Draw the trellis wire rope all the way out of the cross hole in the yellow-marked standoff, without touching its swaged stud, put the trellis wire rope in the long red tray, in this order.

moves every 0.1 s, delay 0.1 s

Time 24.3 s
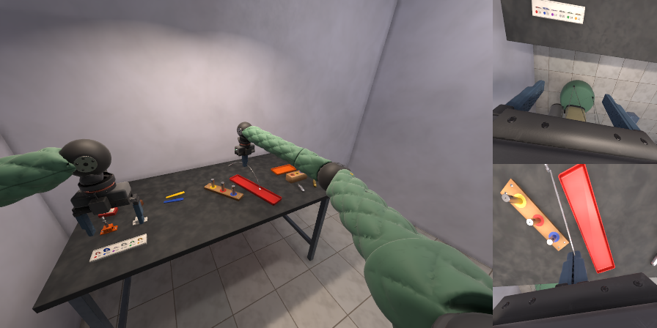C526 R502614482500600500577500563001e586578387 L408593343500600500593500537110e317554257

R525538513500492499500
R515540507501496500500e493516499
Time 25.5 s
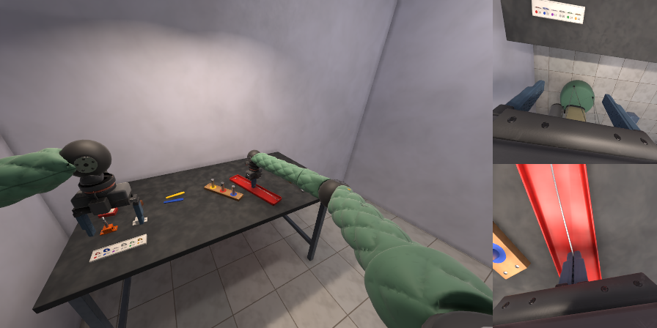C526 R512657488500600500570500571001e586594383 L408594343500600500593500537110e317554257

hold
hold
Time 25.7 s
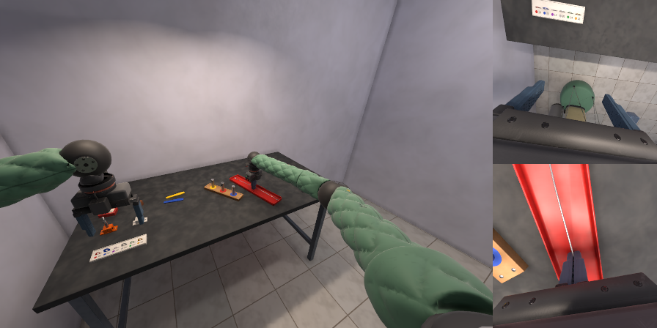C526 R512658487500600500570500571001e586594383 L408594343500600500593500537110e317554257

hold
hold
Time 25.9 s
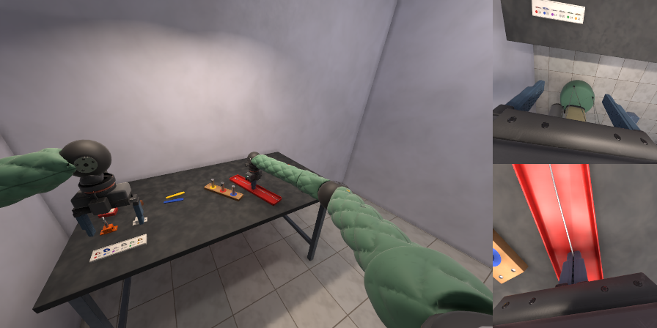C526 R512658487500600500570500571001e586594383 L408594343500600500593500537110e317554257

hold
R499497499
